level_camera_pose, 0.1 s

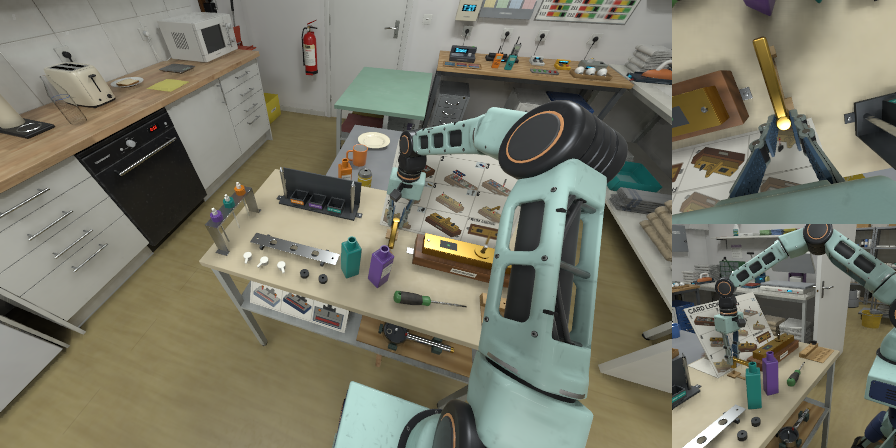R 200 603 578, -1 100 1, -95 -1 30, 22. Base. Camera 681, 0 73 68, 100 0 0
R550651394499600501405499530022 B500500500

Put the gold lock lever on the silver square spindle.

R553639393499600500405499530000
